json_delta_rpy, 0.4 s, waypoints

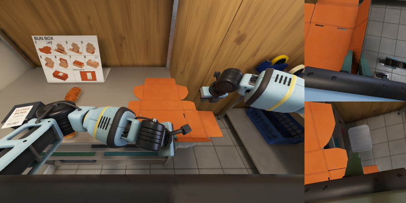R 567 -292 874, 35 0 -94, 1 -100 0, 0. L 341 -100 864, 21 -50 -84, -97 -1 -24, 16. Base. Head 0 50. Camera 186 0 1314, 64 0 -77, 0 -100 0

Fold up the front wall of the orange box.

{"right": {"position": {"x": 0.9, "y": 0.0, "z": -0.5}, "rotation": {"roll": -0.1, "pitch": 0.1, "yaw": 0.0}}, "left": {"position": {"x": 35.0, "y": 0.0, "z": -5.0}, "rotation": {"roll": 0.2, "pitch": 37.3, "yaw": 0.5}, "grip": 0.04}, "base": {"forward": -0.3, "left": 0.3, "turn_left": 0.0}, "head": {"pan": 0.2, "tilt": 0.0}}
